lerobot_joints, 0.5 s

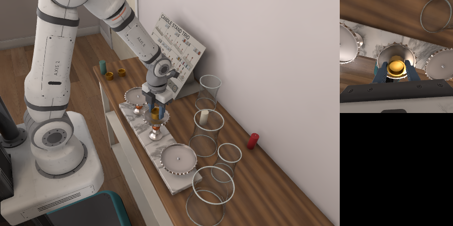R joints -7 14 133 0 34 164, 425 42 169, 0 0 -100, 38 -93 0, 41. Torso joints 480. Base. Camera 117 -595 865, 36 62 -70, 89 -45 6
{"j1.pos": -6.6, "j2.pos": 13.8, "j3.pos": 132.7, "j4.pos": -0.1, "j5.pos": 33.6, "j6.pos": 164.4, "grip.pos": 38, "t1.pos": 480.4, "forward.pos": 0.0, "left.pos": 0.0, "turn_left.pos": 0.0}

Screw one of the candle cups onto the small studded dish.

{"j1.pos": -6.6, "j2.pos": 13.9, "j3.pos": 132.7, "j4.pos": -0.1, "j5.pos": 33.4, "j6.pos": 165.0, "grip.pos": 51, "t1.pos": 480.3, "forward.pos": 0.0, "left.pos": 0.0, "turn_left.pos": 0.0}
